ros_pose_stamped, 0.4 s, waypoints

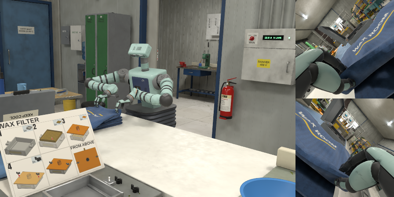R 486 -106 893, 44 1 -90, 90 1 44, 4, tips 13 31 104, 18 47 105, 3 48 104. L 490 127 892, 44 0 -90, -90 -1 -44, 4, tips 14 -31 104, 17 -48 105, 4 -48 105. Base. Camera 1838 1620 1386, -73 -66 -19, -67 74 3
right_pose: {position: {x: 0.4864, y: -0.1056, z: 0.8933}, orientation: {x: 0.685, y: 0.692, z: 0.164, w: 0.158}}
right_gripper: {position: 0.0039}
right_thumb: {thumb_x: 0.0131, thumb_y: 0.0312, thumb_z: 0.1044}
right_index: {index_x: 0.0185, index_y: 0.0473, index_z: 0.1051}
right_middle: {middle_x: 0.0033, middle_y: 0.0482, middle_z: 0.1042}
left_pose: {position: {x: 0.4900, y: 0.1271, z: 0.8924}, orientation: {x: -0.692, y: 0.685, z: -0.161, w: 0.162}}
left_gripper: {position: 0.0039}
left_thumb: {thumb_x: 0.0139, thumb_y: -0.0313, thumb_z: 0.1044}
left_index: {index_x: 0.0168, index_y: -0.0477, index_z: 0.1052}
left_middle: {middle_x: 0.0038, middle_y: -0.0478, middle_z: 0.1047}
base: {forward: 0.0000, left: 0.0000, turn_left: 0.000}

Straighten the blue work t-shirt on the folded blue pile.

right_pose: {position: {x: 0.4795, y: -0.1053, z: 0.8870}, orientation: {x: 0.683, y: 0.690, z: 0.172, w: 0.167}}
right_gripper: {position: 0.0000}
right_thumb: {thumb_x: 0.0151, thumb_y: 0.0502, thumb_z: 0.0965}
right_index: {index_x: 0.0170, index_y: 0.0352, index_z: 0.1000}
right_middle: {middle_x: 0.0036, middle_y: 0.0441, middle_z: 0.1025}
left_pose: {position: {x: 0.4845, y: 0.1279, z: 0.8866}, orientation: {x: -0.690, y: 0.684, z: -0.166, w: 0.169}}
left_gripper: {position: 0.0000}
left_thumb: {thumb_x: 0.0149, thumb_y: -0.0500, thumb_z: 0.0967}
left_index: {index_x: 0.0166, index_y: -0.0352, index_z: 0.1001}
left_middle: {middle_x: 0.0040, middle_y: -0.0427, middle_z: 0.1024}
base: {forward: 0.0002, left: 0.0000, turn_left: 0.000}
